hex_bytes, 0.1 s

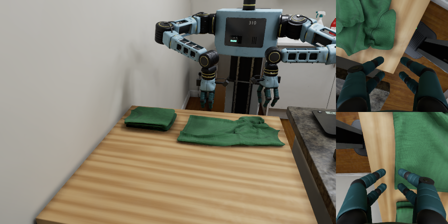R 179 495 1137, 3 99 10, -28 11 -95, 24, tips 18 -20 131, 19 20 131, -19 20 131, -19 -20 131. L 454 488 1129, 1 100 0, -15 0 99, 33, tips 18 25 131, 19 -24 131, -19 -24 131, -19 24 131. Base. Camera 1425, -1 43 90, 100 2 0

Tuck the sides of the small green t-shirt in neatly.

7A380D82D7DD81A7E8C938008008008008008008008008008008008008528068297F781681EC0B80D83380D8007B481A8007BC80F80084D81A800800800
